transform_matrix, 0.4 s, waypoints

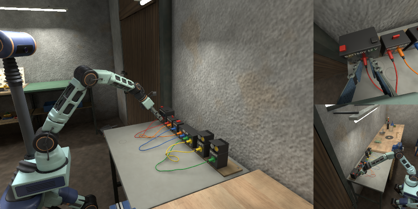R 698 199 65, 59 2 -81, 4 -100 0, 28. Base. Camera 250 -970 559, 33 89 -30, 93 -36 -3
matrix: 0.808 0.042 0.588 0.698 0.035 -0.999 0.024 0.199 0.589 0.001 -0.808 0.065; gripper: 0.028
base: 0.000 0.000 0.000

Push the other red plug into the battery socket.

matrix: 0.808 0.042 0.588 0.685 0.035 -0.999 0.023 0.200 0.589 0.002 -0.808 0.090
